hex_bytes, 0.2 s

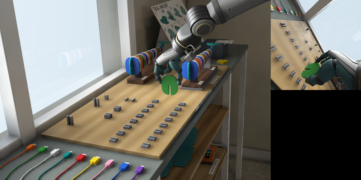R 80 331 990, 12 97 23, -90 1 43, 30, tips 13 10 105, 13 67 105, 5 38 52. Base. Camera 457, -2 34 94, 100 6 0

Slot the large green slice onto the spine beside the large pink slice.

5B781A7EB800800800CFD800800800800800800800800800800800800
